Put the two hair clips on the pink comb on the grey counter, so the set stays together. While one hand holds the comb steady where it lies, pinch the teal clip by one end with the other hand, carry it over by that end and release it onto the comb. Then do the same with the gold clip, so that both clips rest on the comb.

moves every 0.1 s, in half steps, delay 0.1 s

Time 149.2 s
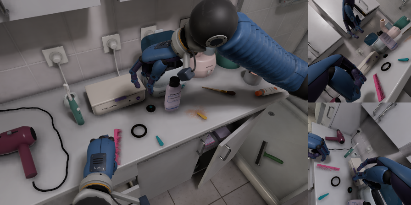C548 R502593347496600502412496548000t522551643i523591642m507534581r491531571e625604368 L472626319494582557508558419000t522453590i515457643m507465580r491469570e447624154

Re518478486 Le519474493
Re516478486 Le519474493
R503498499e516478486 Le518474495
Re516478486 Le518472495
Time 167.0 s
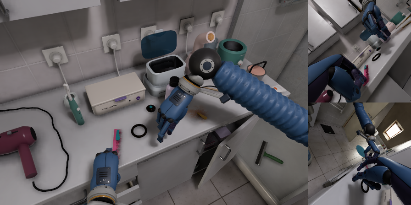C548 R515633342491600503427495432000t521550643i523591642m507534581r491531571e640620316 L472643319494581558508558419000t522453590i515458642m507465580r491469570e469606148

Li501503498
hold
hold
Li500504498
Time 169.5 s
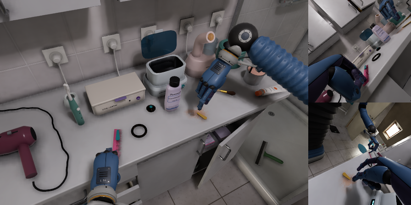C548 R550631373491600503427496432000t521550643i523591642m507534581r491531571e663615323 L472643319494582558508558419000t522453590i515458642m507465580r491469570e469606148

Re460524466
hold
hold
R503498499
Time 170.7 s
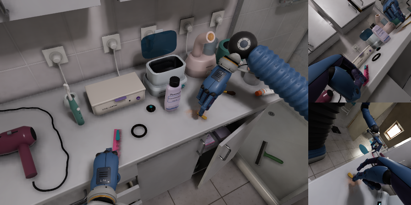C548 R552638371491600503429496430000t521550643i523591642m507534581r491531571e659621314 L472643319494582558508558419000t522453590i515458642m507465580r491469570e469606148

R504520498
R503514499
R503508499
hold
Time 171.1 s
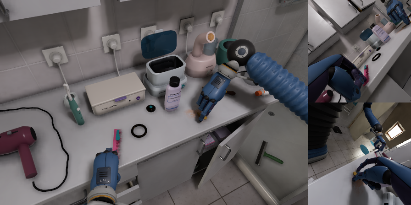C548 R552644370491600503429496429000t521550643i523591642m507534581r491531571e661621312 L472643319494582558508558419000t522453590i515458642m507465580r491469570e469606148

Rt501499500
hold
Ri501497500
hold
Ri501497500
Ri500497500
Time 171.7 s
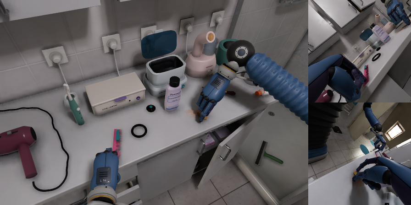C548 R552644370491600503429496430000t521550642i524587642m507534581r491531571e661621312 L472643319494582558508558419000t522453590i515458642m507465580r491469570e469606148

Ri500497500
Ri500497500
Ri500497500
Ri501497500
hold
Ri500499500
hold
Ri500501500
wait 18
R501496498t500499500i499497500
hold
R502498501
R502498501
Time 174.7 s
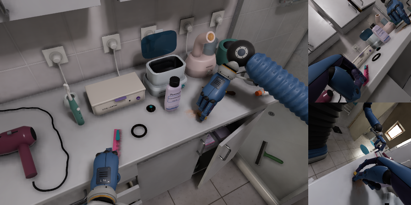C548 R552644370491600503429496429000t521549642i524581642m507534581r491531571e661622312 L472643319494582558508558419000t522453590i515458642m507465580r491469570e469606148

Li501504499
Rt499500500
hold
hold
hold
hold
Rt501500500
Li500503498
hold
hold
Rt499500500
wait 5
R503496499
hold
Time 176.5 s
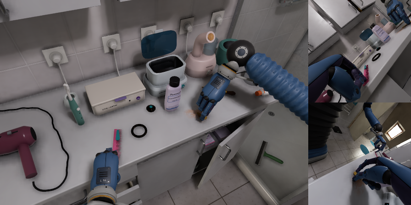C548 R552644370491600503429496429000t521550642i524581642m507534581r491531571e661621312 L472643319494582558508558419000t522453590i515458642m507465580r491469570e469606148

hold
hold
Rt500499500i500497500 Li500504499
hold
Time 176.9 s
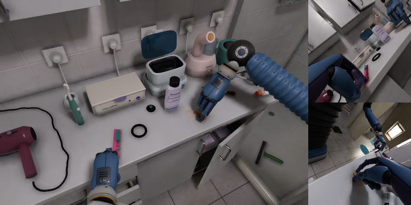C548 R552644370491600503429496429000t520550642i524581642m507534581r491531571e661621313 L472643319494582558508558419000t522453590i515458642m507465580r491469570e469606148

hold
Ri500498500 Li500503499
Ri500498500
Ri500498500
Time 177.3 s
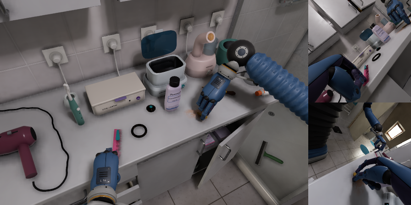C548 R552644370491600503429496429000t520549642i524577642m507534581r491531571e661621313 L472643319494581558508558419000t522453590i515458642m507465580r491469570e469606148

Ri499498500
Ri499498500
Ri500498500
Ri500497500
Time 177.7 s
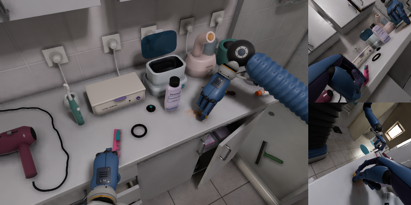C548 R552644370491600503429496429000t520549642i523575642m507534581r491531571e661621313 L472643319494582558508558419000t522453590i515458643m507465580r491469570e469606148

hold
Rt501501500i500497499
hold
Ri500497499 Li500503498
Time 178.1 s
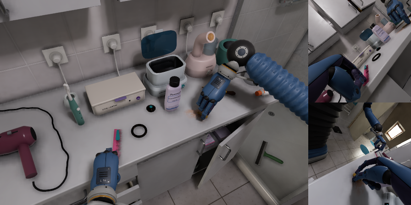C548 R552644370491600503429496429000t521548642i523573642m507534581r491531571e661621313 L472643319494582558508558419000t522453590i515458643m507465580r491469570e469606148

Ri500498500
Ri500499500
hold
hold
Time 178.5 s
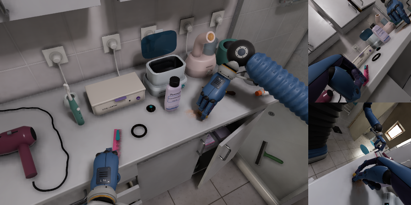C548 R552644370491600503429496429000t521548643i523573642m507534581r491531571e661621313 L472643319494582558508558419000t522453590i515458642m507465580r491469570e469606148

R501488498
R501478498
R498468499
R495462497 Li500503499
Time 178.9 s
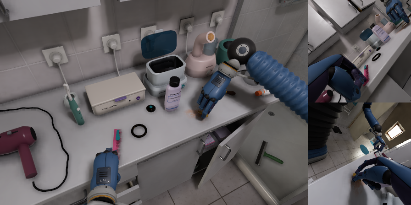C548 R552641370491600503429496429000t521548643i523573642m507534581r491531571e661621313 L472643319494582558508558419000t522453590i515458642m507465580r491469570e469606148

R493464496e485498505
R494472494
R498484496
hold
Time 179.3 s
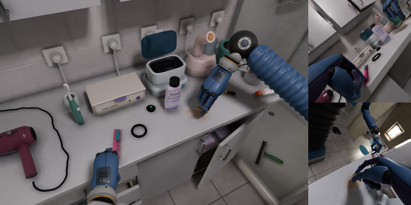C548 R551635369491600503429496430000t521548643i523573642m507534581r491531571e658621314 L472643319494582558508558419000t522453590i515458642m507465580r491469570e469606148

hold
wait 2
R486496491500504500500
R470498484500506500500
R448498470500512500500
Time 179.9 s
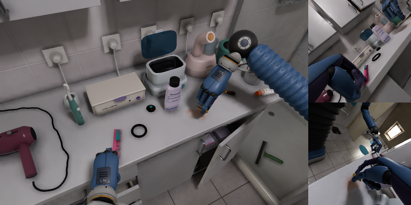C548 R550635369491600503428496430000t521548643i523573642m507534581r491531571e658621314 L472643319494582558508558419000t522453590i515458642m507465580r491469570e469606148

R432498462500518500500e452518472 Li500504499
R417498452502526501500e440522460
R409498450502532501500e454514471
R407496449502536501500e469504490
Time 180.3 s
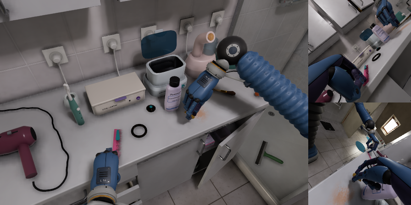C548 R536635361492600504420496440000t521548643i523573642m507534581r491531571e648624309 L472643319494581558508558419000t522453590i515458642m507465580r491469570e469606148

R410498451500538500500e480498506
R412500449499538502500e479496511
R410498451501536503500e481488523
R409496450501536503500e469486523
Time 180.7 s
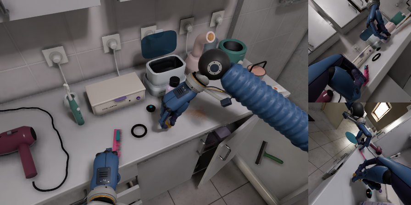C548 R516635351494600506407497464000t521548643i523573642m507534581r491531571e642624309 L472643319494581558508558419000t522453590i515458643m507465580r491469570e469607148

R407498449501536503500e461484525
R405498447501532503500e453476537
R407500449502528501500e447470542
R414502453502518501500e436480519 Li500503498
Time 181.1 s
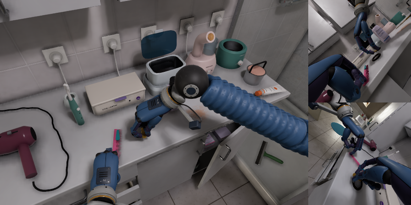C548 R495635340495600508401496488000t521548643i523573642m507534581r491531571e634620315 L472643319494581558508558419000t522453590i515458643m507465580r491469570e469607148

R422508458499510502500e434494489
R445518468
R467524481
R488526493
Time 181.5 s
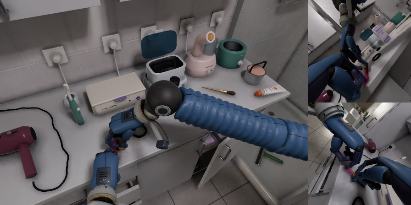C548 R479638331496600508400496498000t521548643i523573642m507534581r491531571e621618315 L472643319494581558508558419000t522453590i515458642m507465580r491469570e469607148

R499520497
R503508499
hold
hold
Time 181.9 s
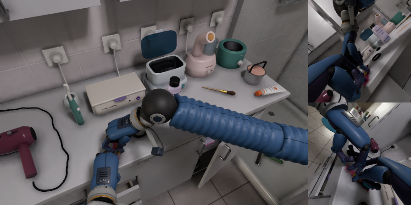C548 R477643330496600508400496498000t521548643i523573642m507534581r491531571e621618314 L472643319494582558508558419000t522453590i515458642m507465580r491469570e470607148

Rt499500500i499503500
hold
Rt498500500i499503500
Rt499500500i500503500 Li500504499
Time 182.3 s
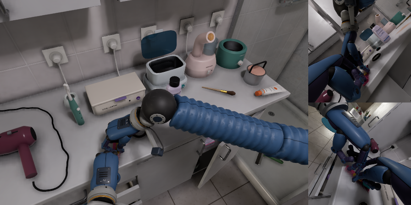C548 R477643330496600508400496498000t521548642i523576642m507534581r491531571e621618314 L472643319494581558508558419000t522453590i515458642m507465580r491469570e470607148

Rt501500500i500503500
Rt501500500i500503500
Ri500503500
Ri500503500
Ri500503500
Ri500503500
Ri500503500
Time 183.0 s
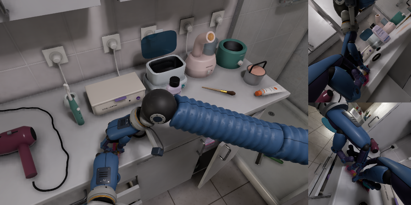C548 R477643330496600508400496498000t521548642i523582642m507534581r491531571e621618314 L472643319494581558508558419000t522453590i515458642m507465580r491469570e470607148

Ri500503500
R503494499i500503500
R507482500i500503500
R509466501i500503500 L503500499
R507444500i500503500 L503490499
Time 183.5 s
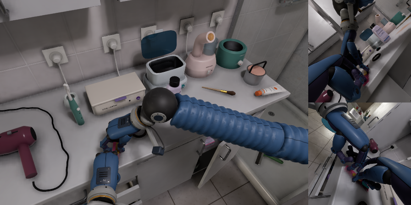C548 R478641330496600508400496498000t521548642i523587642m507534581r491531571e621618314 L472643319494581558508558419000t522453590i515458642m507465580r491469570e470607148

R504430500i500503500 L503476499
R503434499 L502456501i500500499
R501452498e490482527 L503444499i500498501
R501474498e496484526 L503450499i499497501
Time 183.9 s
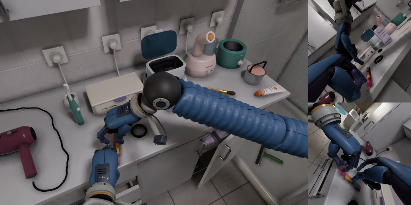C548 R478628330496600508400496498000t521548642i523590642m507534581r491531571e619616317 L472638319494582557509558419000t522453590i516461641m507465580r491469570e468605148

L503462499
L503478499
R503496499 Li500499500
hold
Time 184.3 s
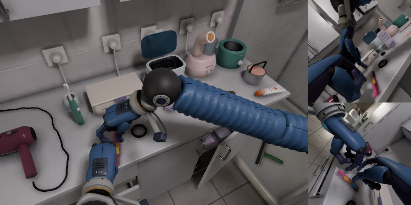C548 R478627330496600508400496498000t521548642i523590642m507534581r491531571e619614321 L472632319494582557508558419000t522453590i515458642m507465580r491469570e464603148

hold
R512490500t496475502i493480500 L498490492
R522482499t494463502i492481500 L493482484
R535474501t495464501i495488500e527488529 L487472473
R545466500t497476499i499503500e538476548 L483466463
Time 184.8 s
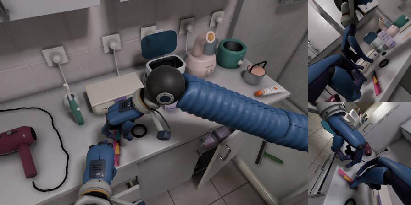C548 R481624330496600508400496498016t517522645i515573642m507534581r491531571e620614321 L471630317494582557508558419000t522453590i516458642m507465580r491469570e463601146

R551460501t498484498i500509500e542480543 L478460456
R555458499t498487498i499511500 L477456455
R554460501t499488498i500511500 L476458456
R548462499t499488498i500511500 L481462459
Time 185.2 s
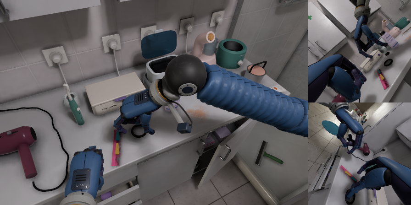C548 R491617330495600509400496498043t516501643i515583642m507534581r491531571e629611329 L466622308494582557508558419000t522453590i516458642m507465580r491469570e458592138

R538470500t499490501i500509500 L485472467
R528478501t500493502 L491480477
L495488490
hold
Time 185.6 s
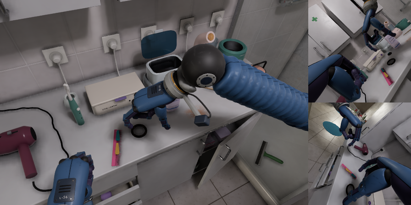C548 R498612331496600508400496498059t515490644i515594642m507534581r491531571e635610331 L462617301494582557508558419000t522453590i516458642m507465580r491469570e455584131

R503496499
R503496499
hold
hold
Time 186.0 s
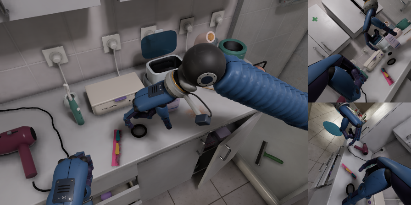C548 R498612331496600508400496498061t515488644i515594642m507534581r491531571e635610331 L462617301494582557508558419000t522453590i516458642m507465580r491469570e454583131

hold
hold
L503496499
hold
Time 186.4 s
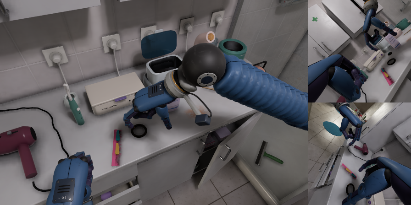C548 R498612331496600508400496498061t515488644i515594642m507534581r491531571e635610331 L462617301494582557508558419000t522453590i516458642m507465580r491469570e454584131

done
